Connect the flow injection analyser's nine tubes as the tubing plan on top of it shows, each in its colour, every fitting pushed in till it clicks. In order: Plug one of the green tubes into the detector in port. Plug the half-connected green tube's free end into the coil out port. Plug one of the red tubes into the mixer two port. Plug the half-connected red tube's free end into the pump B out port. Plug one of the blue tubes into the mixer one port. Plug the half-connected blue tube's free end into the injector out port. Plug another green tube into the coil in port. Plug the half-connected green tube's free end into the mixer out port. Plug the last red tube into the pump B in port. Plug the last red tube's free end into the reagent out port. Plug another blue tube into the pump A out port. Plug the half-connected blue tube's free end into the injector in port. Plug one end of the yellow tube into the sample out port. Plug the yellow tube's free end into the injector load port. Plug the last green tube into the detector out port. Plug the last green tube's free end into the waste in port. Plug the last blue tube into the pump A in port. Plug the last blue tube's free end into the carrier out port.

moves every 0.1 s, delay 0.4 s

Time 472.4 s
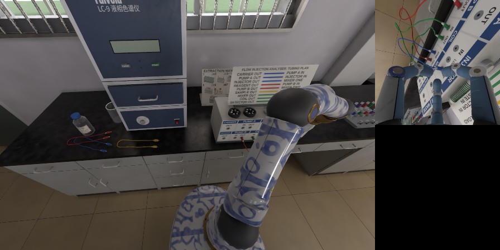C547 R631632369499590543497457590020t500482633i516509633m484509632e564552312 E495547

R432499501497505501500
R433503503498506501500
R432505504498507500500
R432507505498507500500
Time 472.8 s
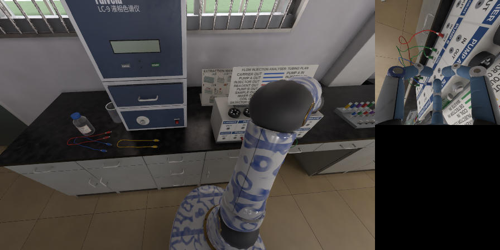C547 R603628367501592539502461592020t500482632i516509633m484509632e545541299 E495547

R432507505499508501500
R434507504499508501500
R434507504499507501500
R433507504499508501500
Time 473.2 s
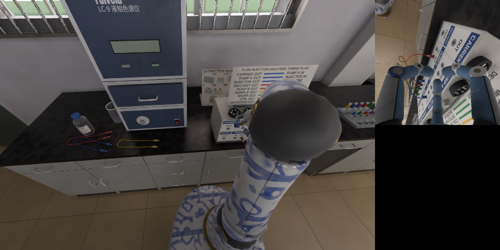C547 R574630368505593536510463592020t500482632i516509633m484509632e538535283 E495547

R433507504500508501500
R433508504500508501500
R433508503500508500500e463507509
R434510502501508500500e457510506
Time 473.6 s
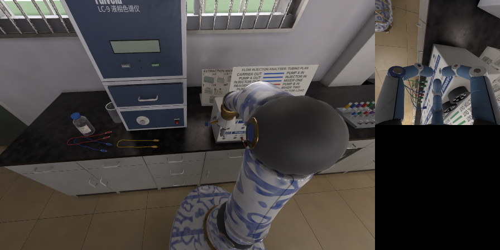C547 R549633370508593535519465591020t500482632i516509633m484509632e535534278 E495547

R434511500502509499500
R435513498504509499500
R435514496505509499500
R435514496505509498500
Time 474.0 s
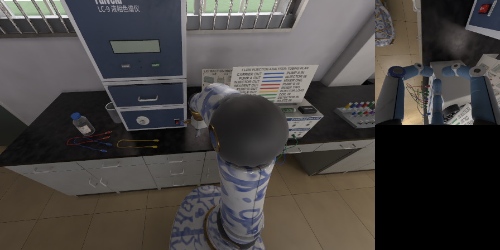C547 R517636371513594533531465588020t500482632i516509633m484509632e523536281 E495547

R434514496504510498500
R434515496504510498500
R435515496505509498500
R438514497505509498500
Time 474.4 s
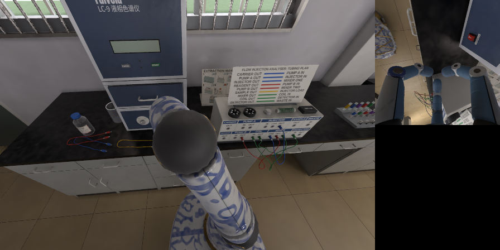C547 R492641370519592535541460582020t500482632i516509633m484509632e503543282 E495547

R442513497504508498500
R453511497503507499500
R465509498503505499500
R481505500
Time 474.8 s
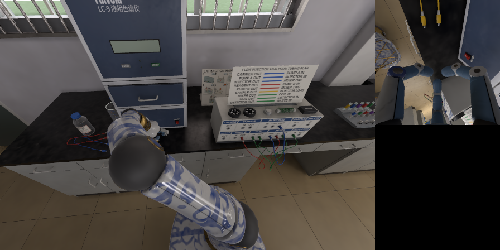C547 R461648368529588537552453571020t500482632i516509633m484509632e482557280 E495547

hold
R501499500
R501499500
hold
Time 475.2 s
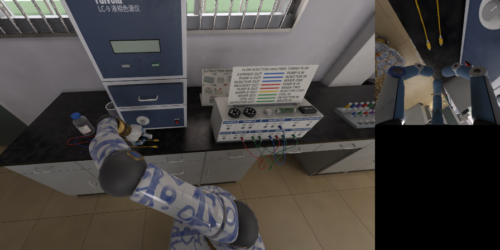C547 R443652367535586538557448564020t500482632i516509633m484509632e469573282 E495547

B501503500
B502509500
B503516500
B504522500
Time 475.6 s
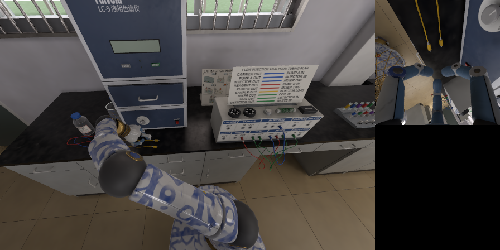C547 R442652367535586538557448564020t500482632i516509633m484509632e469574282 E495547

B505527500
B506533500
B507537500
B508542500
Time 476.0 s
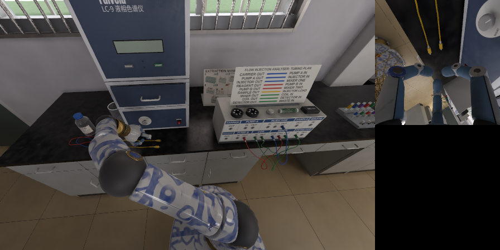C547 R443652367534586538557449564020t500482632i516509633m484509632e470574282 E495547

B509546500
B509550500
B510551501
B510553501
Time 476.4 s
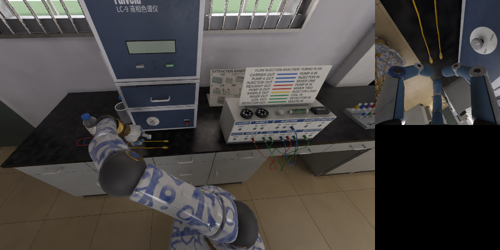C547 R442652367534586538557449564020t500482632i516509633m484509632e471574282 E495547

B510553500
B510553500
B510552500
B510550500
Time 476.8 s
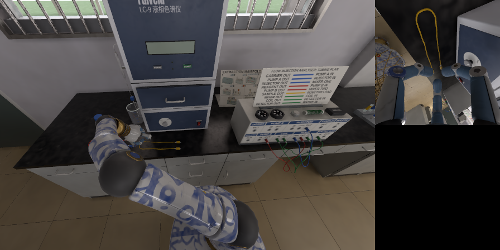C547 R443652367534586538557448564020t500482632i516509633m484509632e471574282 E495547

B509546500
B508544500
B507540500
B507535500
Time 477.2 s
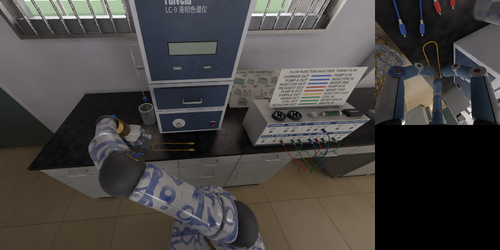C547 R443652367535586538557448564020t500482632i516509633m484509632e472574282 E495547

B506530500
B505524500
B503518500
B502511501
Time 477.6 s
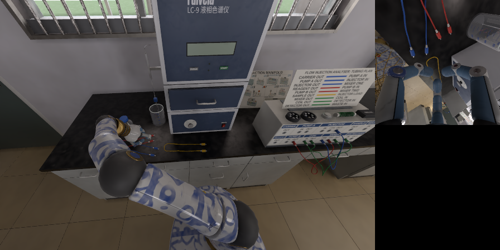C547 R443652367535586538557448564020t500482632i516509633m484509632e471574282 E495547

B501505500
hold
hold
hold
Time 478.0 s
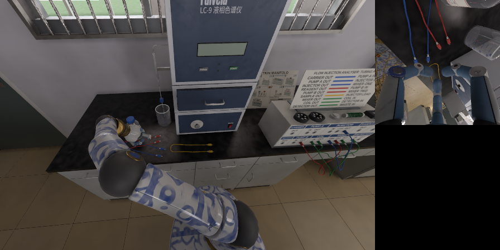C547 R443652367535586538557448564020t500482632i516509633m484509632e469574282 E495547

Rt500503504
Rt500511505
Rt500518497
Rt500523486
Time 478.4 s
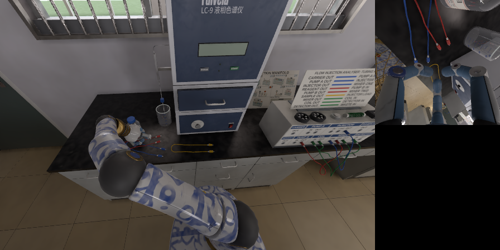C547 R443652367534586538557448564020t500482632i516509633m484509632e469574282 E495547

Rt500523484
Rt500520482
Rt500518480
Rt500513483
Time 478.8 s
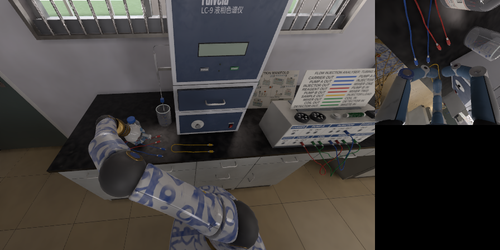C547 R443652367534586538557448564010t500497633i516509633m484509632e469574282 E495547

hold
hold
R502509507
R504519515500501500500
